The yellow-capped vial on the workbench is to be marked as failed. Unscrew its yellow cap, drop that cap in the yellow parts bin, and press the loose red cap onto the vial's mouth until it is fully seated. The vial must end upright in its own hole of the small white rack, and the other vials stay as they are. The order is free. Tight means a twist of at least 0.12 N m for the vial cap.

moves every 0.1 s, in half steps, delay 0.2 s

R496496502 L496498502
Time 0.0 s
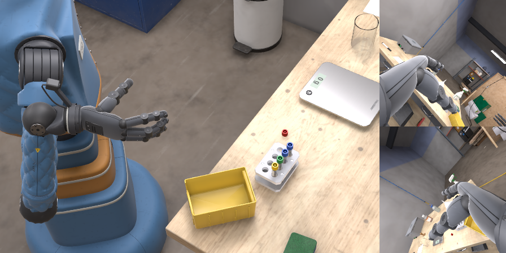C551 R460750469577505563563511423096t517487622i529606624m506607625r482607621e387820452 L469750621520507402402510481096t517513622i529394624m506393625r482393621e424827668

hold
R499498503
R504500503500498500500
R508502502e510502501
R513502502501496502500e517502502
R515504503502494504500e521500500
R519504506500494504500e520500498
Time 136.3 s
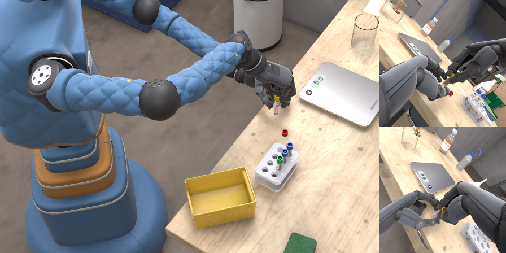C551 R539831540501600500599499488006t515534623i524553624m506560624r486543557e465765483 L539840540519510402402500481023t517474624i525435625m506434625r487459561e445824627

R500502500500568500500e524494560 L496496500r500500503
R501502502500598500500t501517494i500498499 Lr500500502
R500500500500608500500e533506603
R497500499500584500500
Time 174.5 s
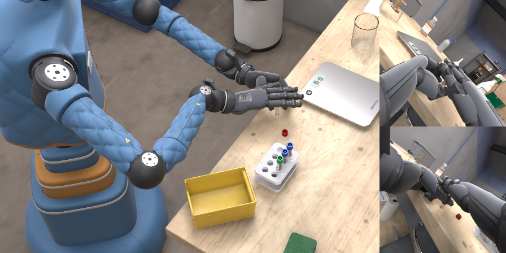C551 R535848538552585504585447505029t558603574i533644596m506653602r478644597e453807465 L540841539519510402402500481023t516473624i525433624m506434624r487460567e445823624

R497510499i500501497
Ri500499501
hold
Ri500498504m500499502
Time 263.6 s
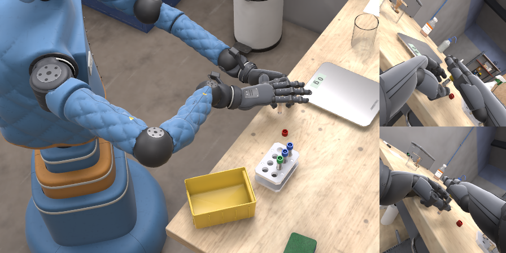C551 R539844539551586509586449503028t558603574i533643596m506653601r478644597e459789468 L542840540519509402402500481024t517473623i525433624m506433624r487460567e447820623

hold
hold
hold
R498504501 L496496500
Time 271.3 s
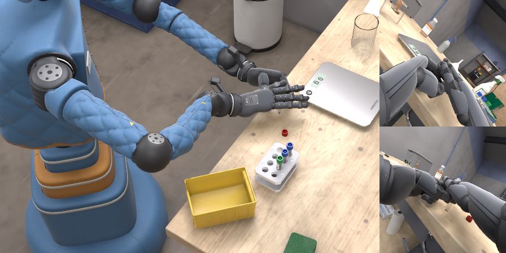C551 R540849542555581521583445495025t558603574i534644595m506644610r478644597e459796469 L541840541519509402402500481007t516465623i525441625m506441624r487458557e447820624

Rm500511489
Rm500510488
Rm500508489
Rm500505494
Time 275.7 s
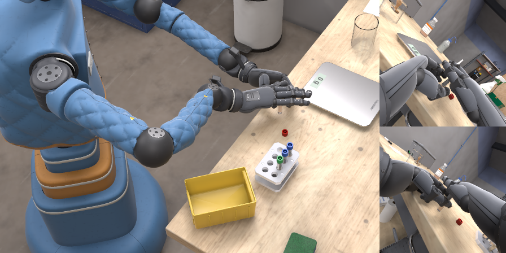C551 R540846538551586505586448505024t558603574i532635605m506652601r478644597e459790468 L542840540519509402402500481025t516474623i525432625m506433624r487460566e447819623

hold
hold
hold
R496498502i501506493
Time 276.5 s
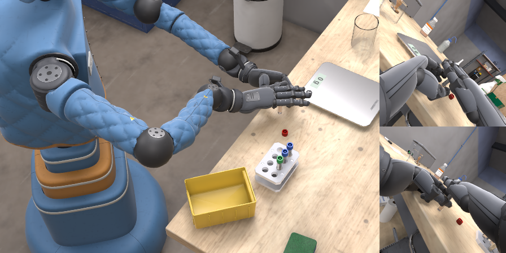C551 R540847538551586506586448505028t558603574i533641598m506653601r478644597e459790468 L542840540519509402402500481025t516474623i525432625m506433624r487460566e447819623

Ri500501499
hold
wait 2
R495498503498500501500 L494496501
R496498505497500499500 L493496499
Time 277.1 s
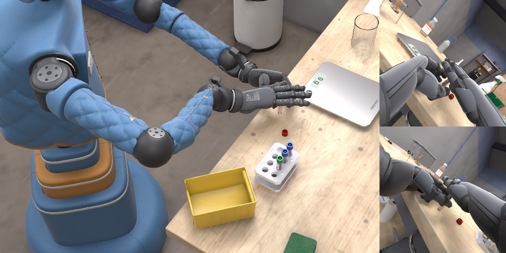C551 R540847538551586505586448505028t558603574i533643596m506653601r478644597e459790468 L542840540519509402402500481025t516474623i525432625m506433624r487460566e447819623

R496498505497500499500
hold
hold
hold
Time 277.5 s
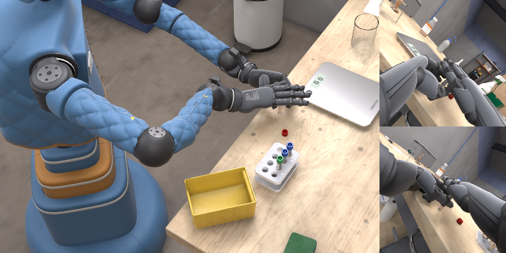C551 R539847538551586504586449506028t558603574i533643597m506653601r478644597e460790469 L542840540519509402402500481025t516474623i525432625m506433624r487460566e447819623

hold
R498498501
R498500501
R498504501
R496510502
R496518502e507504510
R498528501e507508510
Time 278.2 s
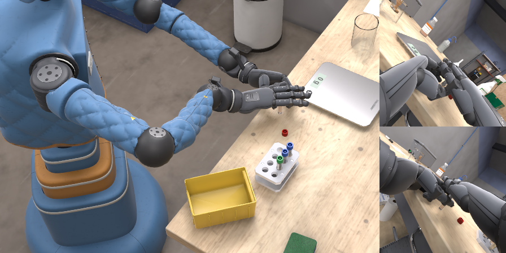C551 R539848538551586504586449506028t558603574i533643596m506653601r478644597e460791469 L542840540519509402402500481025t516474623i525432625m506433624r487460566e447819623

R497538499
R495546496
R494546494
R493546495i500497504
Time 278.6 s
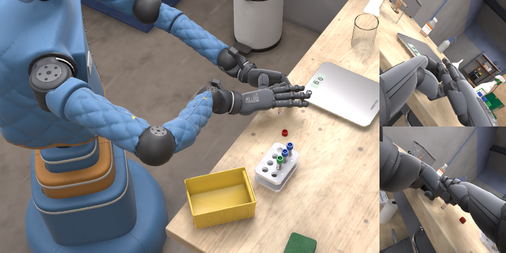C551 R540849539554584505584446506030t558603574i534646592m506654600r478644597e460791470 L542840540519509402402500481025t516474623i525432625m506433624r487460566e447820623

Ri499495507m500498503
Ri499494508m500497503 Lt501500500
Ri499493509m500496504 Lt501497500i500503500m500502500
R493550495i499494508m500496504 Lt500495500i499506500m500504500
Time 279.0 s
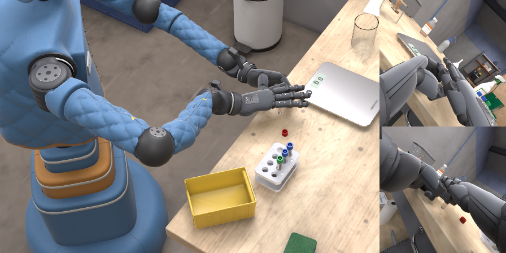C551 R540849539555584505583445505031t558603574i534647591m506655599r478644597e460792470 L542840540519509402402500481025t516474623i525432625m506433624r487460566e447819623

R493552495i499493508m500497504 Lm500504500
R493554495i499493509m500498503 Lt500496500i499506500m500504500
Ri499493509 Lt500496500i499506500m500504500
Ri499493508m500497504 Lt500496500i500502499m500504500
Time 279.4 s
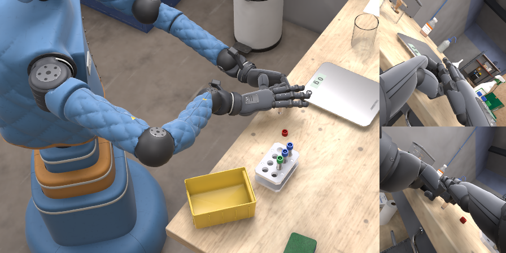C551 R540850539555583505583445505030t558603574i534645593m506653601r478644597e460792470 L541840540519509402402500481016t516469624i525438625m506437624r487460566e447819623

Ri499491510 Lt500496500i500501499m500505500
Ri499491510 Lt501494498i499506498m500502499
Ri499492509 Lt502483494i499513497m500507496r500500498
Ri499492509 Lt503474488i499517494m500512493r500500497
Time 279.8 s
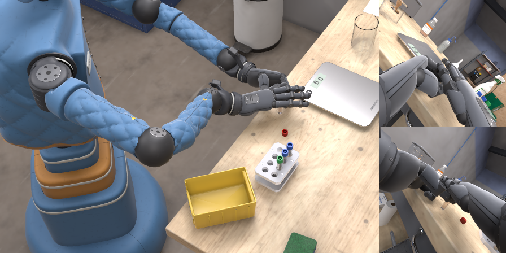C551 R540849539555583506583445505029t558603574i533643595m506654600r478644597e460793470 L542840540519509402402500481011t517467624i525440625m506440625r487460566e447819623

Ri499492509m500496505 L500498500t503478491i499515495m500510495r500500497
Ri499492509 Lt504474489i499517493m500512494r500500497
R490558494m500496504 Lt504475490m500511495r500500497
R490560494i499493508m500498503 Lt503480492i499514495m500509496r500500497
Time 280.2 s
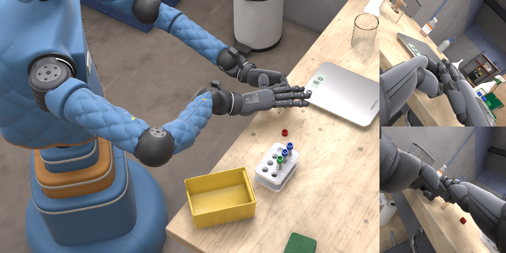C551 R540849539555583506583444505028t558603574i533642597m506653601r478644597e460793470 L542840540519509402402500481008t516465623i525441625m506441624r487460563e447819623

Rm500497503 L500500500r500500497
R491560491495498512500i499493508m500497503 L500502500i499513495
R491562491495484512500m500498502 Lr500499498
R493562488497466511500m500498502 Lr500499498
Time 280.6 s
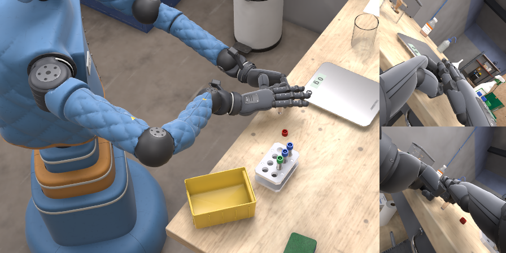C551 R540849539555583506583444506028t558603574i533643596m506652603r478644597e460793470 L542840540519509402402500481008t516466623i525441625m506441624r487460559e447819622

R494560485497450511500i499493508 Lt503477491i499515494m500510495
R493560483494444510500m500498502e477510474 Lt504474489i499517493m500512494r500499499
R492560486494462510500e490512490 Lt504471487i498519492m500513493
Re497518499 Lm500513494r500499499
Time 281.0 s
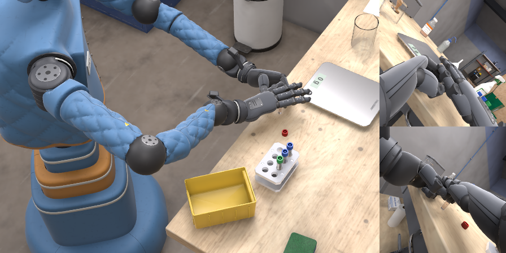C551 R541849538552583520578444529028t558603574i533644595m506652603r478644597e456792465 L542840540519509402402500481008t517465623i525441625m506441624r487459557e447819622

R491556496498496513500i499494506m500497504 Lr500499499
R491556496i499494506
hold
Ri500497503
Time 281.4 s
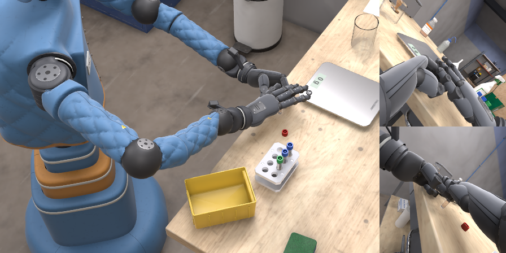C551 R540850537550583524574445538028t558603574i533638602m506656597r478644597e454792462 L542840540519509402402500481008t516465623i525441625m506441624r486457556e447819621

R491556500502500512500i500498501
R490558503506496515500i500499500m500494508
R491558500504480516500i500500499
R494556497500462513500i500502498m500492510
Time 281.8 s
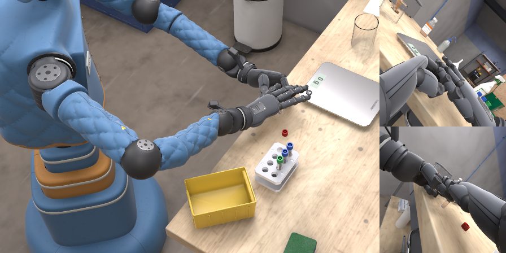C551 R540850538549583527574444537027t558603574i532636603m506657596r478644597e453793462 L542840540519509402402500481008t517465623i525441625m506441624r486457556e447819621

R493556495499450514500i500504497m500491511
R493556495499444514500i500504496m500491512
R491556496498458513500i500503497m500491512
R487558500498480513500i500502498m500489514
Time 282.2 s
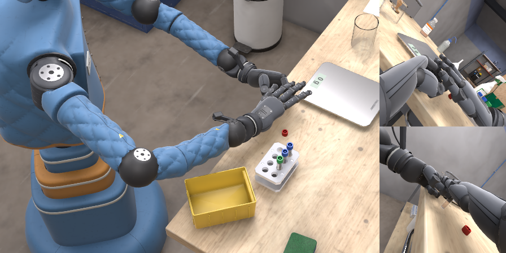C551 R541850537538583540562445556029t558603574i533640599m506657596r478644597e451798460 L542840540519509402402500481007t517464623i525440625m506441624r486457556e447819621

Ri500502498m500485517
Ri500501498m500484518
Rm500485516 Lt503474488i498520492
R487558505 Lt502480492i499517494m500510496
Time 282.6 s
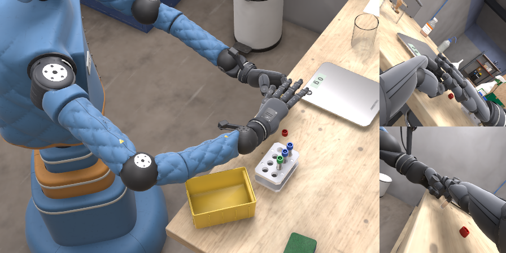C551 R541849537533583545555445563029t558603574i533643597m506654600r478644597e451804461 L542840540519509402402500481007t517464623i525440626m506441624r486457556e447819621

R485552506m500487514 Lt502484494i499514495m500508497
R483546507m500487513 Lt501487495i499513495m500507497
R482542510i500500501 L496500502t501489496i499512496m500506497
R484536509 L496498502t501489497i499511497m500505498
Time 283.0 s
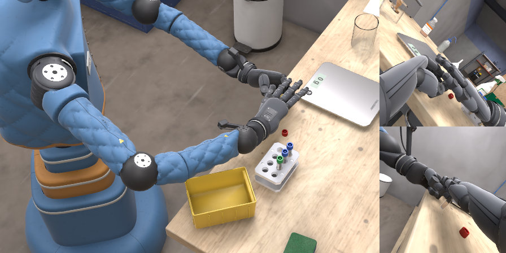C551 R540849537532583545555445563028t558603574i533643595m506653602r478644597e451803461 L542840540519509402402500481008t517464623i525440626m506440624r486457556e447819622

R486532508 Lt501490497m500504498
R488528507i500500499 Li499509497m500503499
R488524507i500501499 L496498500i499508497
R488524507i500499500m500493506 Lt501489497m500502499
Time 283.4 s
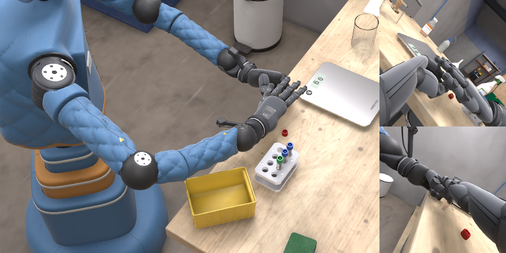C551 R539849538531584544556446563026t558603574i533643596m506648607r478644597e451801461 L542840540519509402402500481009t516467623i524442625m506441624r486457556e447819623

Ri500499501m500494506 Lt501490497i499507497
R491524505m500497504
Rm500498503
Lt501491498i500506499m500501500
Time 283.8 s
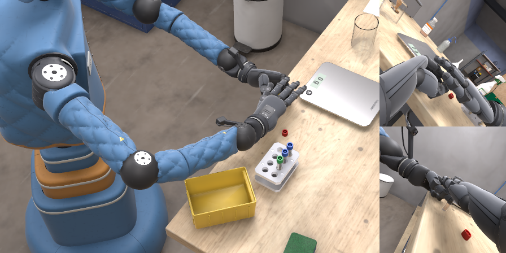C551 R539849538530584545556447563026t558603574i533643596m506647607r478644597e451801460 L542840540519509402402500481009t516467623i524442625m506441623r486457556e447819623

Rm500496504 Lt500496499i500503499
R491526505m500497503 Lt500501500i500500499m500500499
R491522505 Lt500501500i500499500m500499500
R491516505m500497503 Lt500502500i500498500m500498500
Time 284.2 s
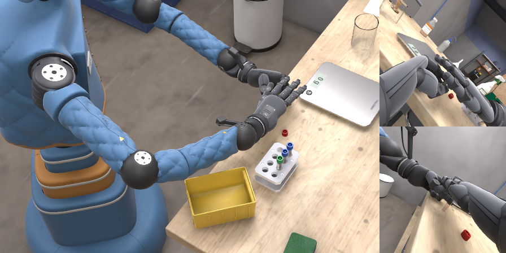C551 R539848538530584545556447563027t558603574i533643596m506650605r478644597e451800460 L542840540519509402402500481010t516468623i525441625m506441624r486457556e447819623

R493508504m500497503 Lt500502500i500498500m500497500
R492504502m500497502 Lt500504500i500496500m500496500
R493498504 Lt500504500i501493500m500495501r500502504
R495492503m500500499 Lm500496501r500501505
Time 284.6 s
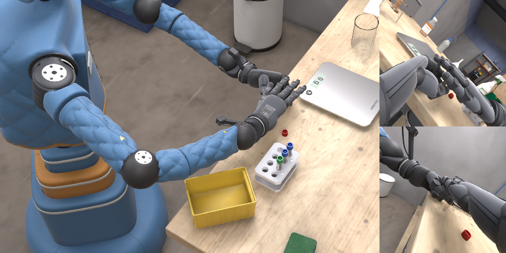C551 R538849538528585544556448564027t558603574i533643596m506649605r478644597e451799460 L542840540519509402402500481017t516471624i525438625m506438623r486457556e447820623

R496486502m500502498 Lt501501500m500497501r500500506
R496480502m500503497 Lr500501506
R496480502m500503497 Lr500501505
R498482501m500503498 Lm500499500
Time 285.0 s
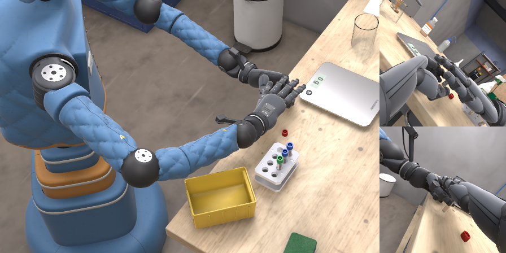C551 R538847538528586544557449564027t558603574i533643596m506650604r478644597e451798460 L542840540519509402402500481024t517474624i525433625m506434624r487458562e447820623

R498486501497510499500
R497488506497524499500 Lr500500501
R496490509499532498500
R495490507499534498500
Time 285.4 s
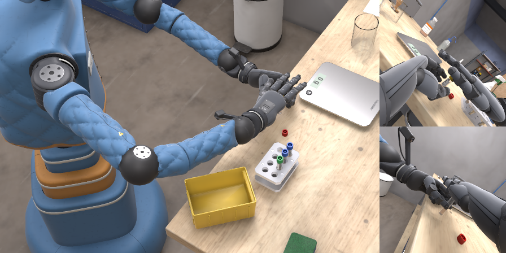C551 R538844538530586541560449562029t558603574i533643596m506653601r478644597e451794460 L542840540519509402402500481025t517474624i525433625m506433625r487459566e447820623

R495492503497534499500e518436524
R496496502497536499500e519456526
R496500502497536499500e519474526
R497500504497534499500e518484524
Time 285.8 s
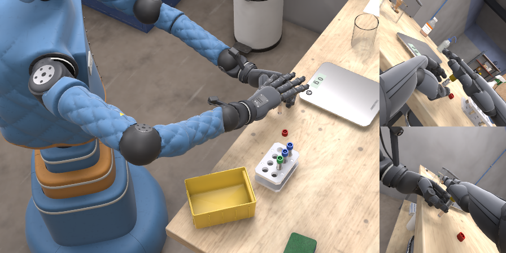C551 R538842539541586532574449544029t558603574i533643596m506653602r478644597e453779462 L542840540519509402402500481025t517474624i525433625m506433625r487459567e447819623

R497500504496534500500e521498525
R497500506496536500500e523510526
R498502508497536499500
R498502505497534499500e525522530
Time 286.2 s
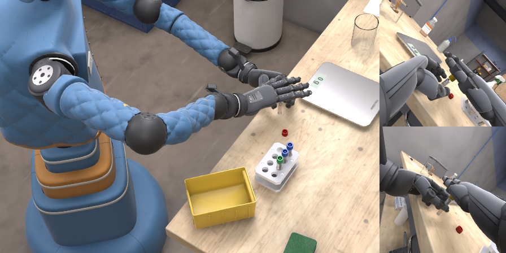C551 R538843539548586516584449521029t558603574i533643596m506653602r478644597e458775468 L542840540519509402402500481025t517474624i525433625m506433625r487459567e447820623

R497500504497524499500
hold
R499496503499502498500
hold
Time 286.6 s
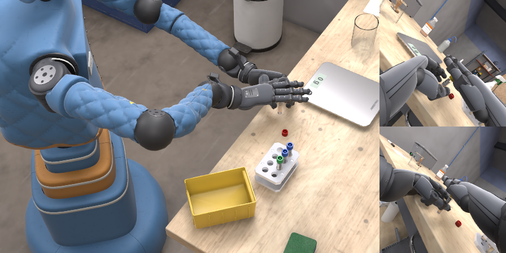C551 R538844539550586506586449507029t558603574i533643596m506653602r478644597e461778472 L542840540519509402402500481025t517474624i525433625m506433625r487459567e447820623

R498496501500500500500
R496484502e498506496
R496466502e493502490
R498468501e493502492 Le503490496
